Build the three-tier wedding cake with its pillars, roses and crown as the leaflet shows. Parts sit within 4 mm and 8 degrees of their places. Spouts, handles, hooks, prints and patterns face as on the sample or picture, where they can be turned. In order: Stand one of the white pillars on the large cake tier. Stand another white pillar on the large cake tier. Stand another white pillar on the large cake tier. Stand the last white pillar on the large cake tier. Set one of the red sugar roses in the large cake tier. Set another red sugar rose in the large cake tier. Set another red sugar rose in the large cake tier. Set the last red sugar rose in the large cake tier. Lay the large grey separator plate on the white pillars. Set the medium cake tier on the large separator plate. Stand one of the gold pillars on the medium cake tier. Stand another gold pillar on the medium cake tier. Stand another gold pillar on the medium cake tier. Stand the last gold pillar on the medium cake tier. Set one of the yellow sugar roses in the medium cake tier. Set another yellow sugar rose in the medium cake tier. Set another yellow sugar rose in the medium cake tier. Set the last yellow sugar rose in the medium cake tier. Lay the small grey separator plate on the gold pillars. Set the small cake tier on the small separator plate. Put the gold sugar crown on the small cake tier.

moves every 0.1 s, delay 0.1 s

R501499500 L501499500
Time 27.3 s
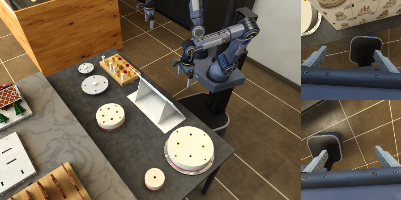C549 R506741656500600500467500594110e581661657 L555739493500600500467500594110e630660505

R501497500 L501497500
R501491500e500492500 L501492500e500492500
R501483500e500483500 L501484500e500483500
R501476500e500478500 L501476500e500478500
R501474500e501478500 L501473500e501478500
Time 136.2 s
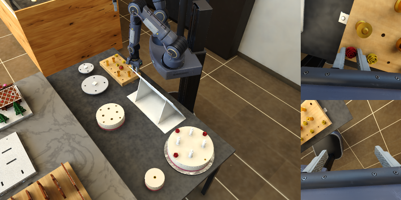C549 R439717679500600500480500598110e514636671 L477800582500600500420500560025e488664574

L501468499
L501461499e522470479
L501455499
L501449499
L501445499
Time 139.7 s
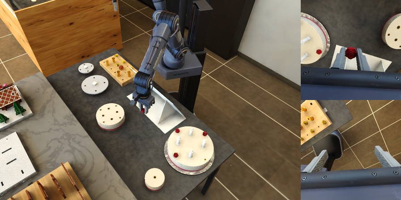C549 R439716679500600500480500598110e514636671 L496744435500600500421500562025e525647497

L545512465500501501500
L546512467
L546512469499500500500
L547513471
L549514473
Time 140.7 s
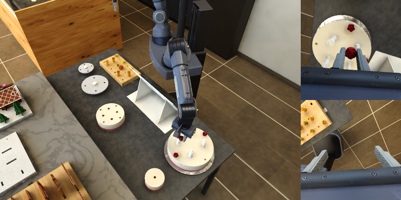C549 R439716679500600500480500598110e514636671 L545760401500600501422500562025e537669472

L549522483
L550525484
L546529486
L539532489
L525527494
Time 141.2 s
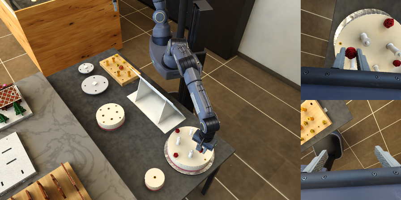C549 R439716679500600500480500598110e514636671 L571773391500600500422500563025e551688462

L512520498
L504510500
L501503500
hold
hold
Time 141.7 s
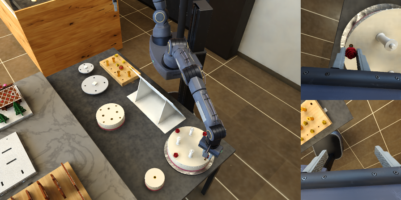C549 R439716679500600500480500598110e514636671 L578783389500600500422500563025e557699460

hold
hold
L500498502
L500498503
hold
hold
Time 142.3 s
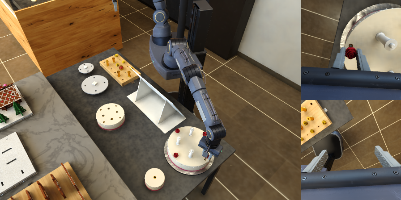C549 R439716679500600500480500598110e514636671 L578782389500600500422500563025e556698460

hold
L500503501
L500507501
L500511501
L500512500
L500514501
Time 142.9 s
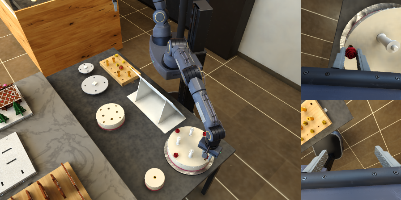C549 R439716679500600500480500598110e514636671 L577785389500600500422500563025e556700460

L500514501
L500513501
L500511501
hold
L500505501
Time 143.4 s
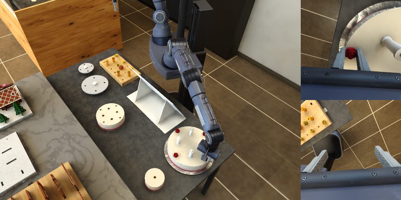C549 R439716679500600500480500598110e514636671 L578791389500600500422500563025e557704459

hold
hold
L499503501501500500511
L499501501501500500514
hold
hold
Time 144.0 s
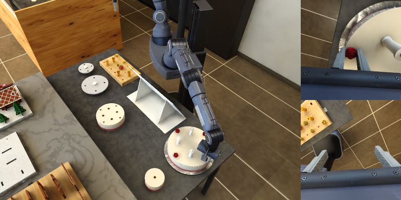C549 R439716679500600500480500598110e514636671 L578791389500600500422500563025e557704459

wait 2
L501499501
L501498501
L501491501
L501482501
L498472503
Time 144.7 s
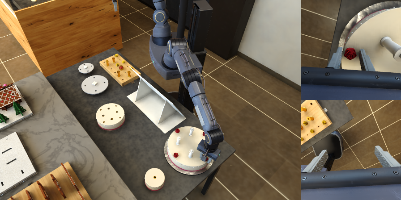C549 R439716679500600500480500598110e514636671 L577791389500600501422500563039e557704459

L494468507500500500511
L482468517
L470472527e472447515
L462477534500499500500
L459482537
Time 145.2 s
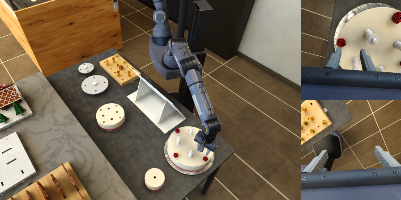C549 R439716679500600500480500598110e514636671 L570776395500600500422500563049e550684464

L459487539
L460490538501499500500
L458492539
L459493539500499500500
L458494539
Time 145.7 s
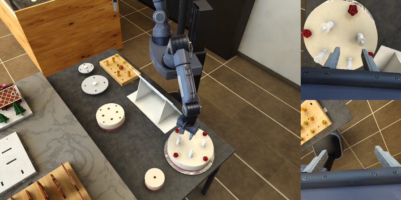C549 R439716679500600500480500598110e514636671 L549769416500600500421500561050e538662477

L458495538501499500500
L457496539
L458497539
L459498538500499501500
L459498538
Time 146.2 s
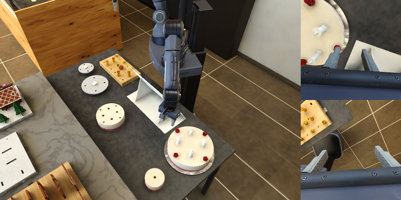C549 R439716679500600500480500598110e514636671 L526767437501600500420500560050e531650490

L457498539
L458499537501499500500
L458500538
L458501539500499500500
L459501538
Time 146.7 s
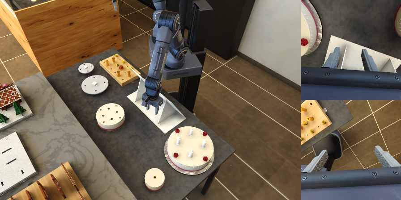C549 R439716679500600500480500598110e514636671 L504766458500600500419500559050e525645499

L459501538500499500500
L457501539
L457502538
L459503537501499501500e474503520
L458503537e472505521
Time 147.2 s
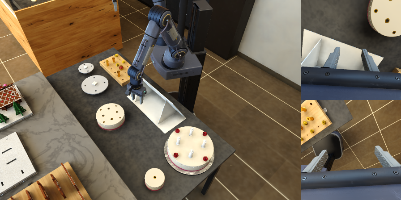C549 R439716679500600500480500598110e514636671 L482768479501600500419501558050e515644508

L457503538500499500500e472506522
L459504538500499500500
L459505538
L459505537500499501500
L458505537
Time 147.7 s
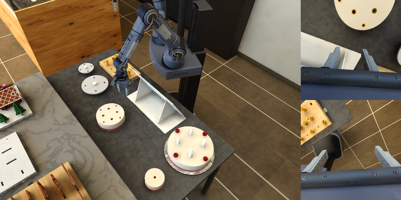C549 R439716679500600500480500598110e514636671 L459770499500600500418500557050e500648521

L459506537
L458507538501499500500
L458508537
L459509536
L459510537500500501500
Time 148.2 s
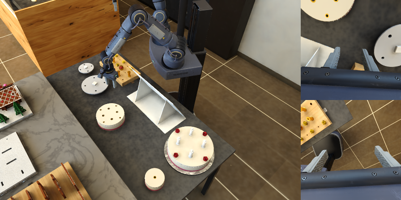C549 R439716679500600500480500598110e514636671 L437774520501600500416500555050e487656534

L459511536500499501500
L459512537
L460515536
L462517534
L463522532500499501500
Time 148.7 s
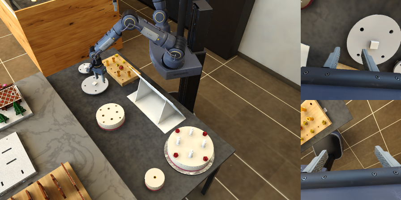C549 R439717679500600500480500598110e514636671 L415780540500600500416500554050e475671547

L468525528
L479524519
L490519509
L497510502
L500503499
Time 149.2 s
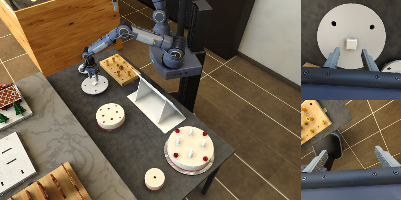C549 R439717680500600500480500598110e514636671 L402792554500600500415500553050e467690554

hold
hold
hold
hold
L502499498
L502500498
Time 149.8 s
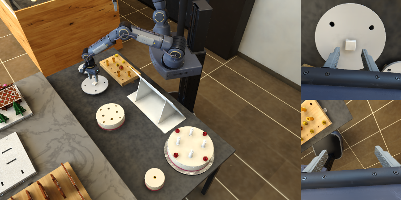C549 R439717679500600500480500598110e514636671 L401793553500600500415500553050e467691554

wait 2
L501499499
hold
L501501499
L501506499
L501512500
L501517500
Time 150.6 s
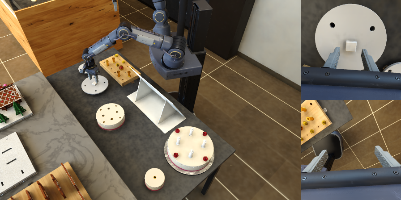C549 R439717679500600500480500598110e514636671 L401795553500600500415500553050e467692553

L501518500
L501515499500499500500
L501509499
L501503499500500500500
hold
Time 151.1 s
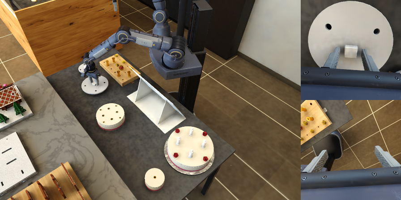C549 R439717679500600500480500598110e514636671 L401803553500600500415500553050e465698553

hold
L501499499500500500460
L501499499500500500460
L501499499500500500460
hold
L501499500500500500463
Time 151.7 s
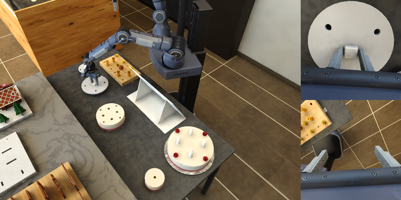C549 R439717679500600500480500598110e514636671 L401803553500600500415500553030e465699553

hold
L501496500
L501490500
L501479499
L501469499
L501467499
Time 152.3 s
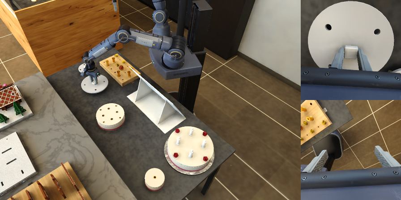C549 R439717679500600500480500598110e514636671 L401799553500600500415500553029e466696553

L501475500
L501485499
hold
hold
hold
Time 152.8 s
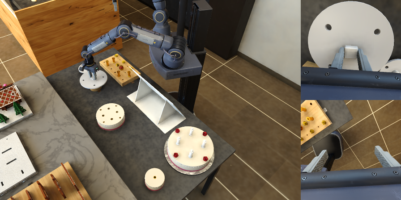C549 R439717679500600500480500598110e514636671 L401789553500600500415501553029e468688553

hold
hold
B499506505
B498517515
B496530526
B494541535
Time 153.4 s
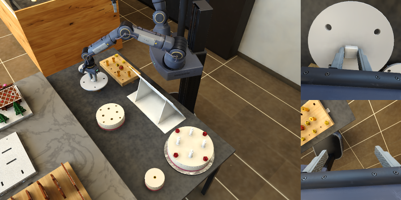C549 R438717673500600500477501597110e514636667 L404789545501600499414501551029e470688549

B491550544
B490557551
B489562555
B489563556
B488564557
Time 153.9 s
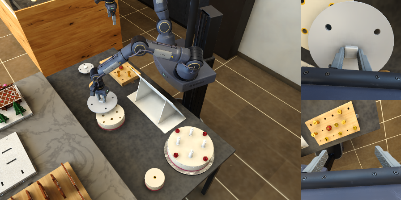C549 R438716623500600500460500592110e514636634 L427789492500600500406500534029e490688510

B489563556
B490557550
B492550544
B493541537
B495530527
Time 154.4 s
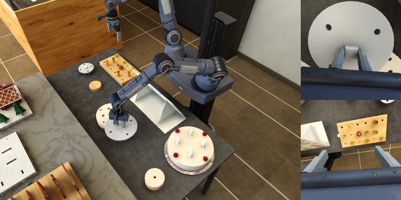C549 R448716574500600500444500583110e520636597 L461789442500600500401500516029e520688471

B497518516
hold
hold
hold
hold
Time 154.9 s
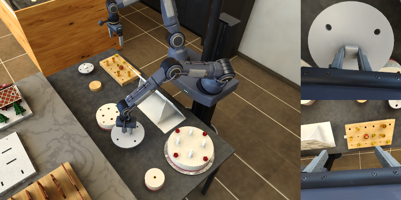C549 R450717564500600500441500580110e522636587 L469789434500600500401500513029e530689461

hold
R499503493500499500460 L508493498500502500500
R495509485500498500460 L515488498500504500500
R490517473500496500460 L529481495500507500500
R486522464500494500460 L542478492500510500500
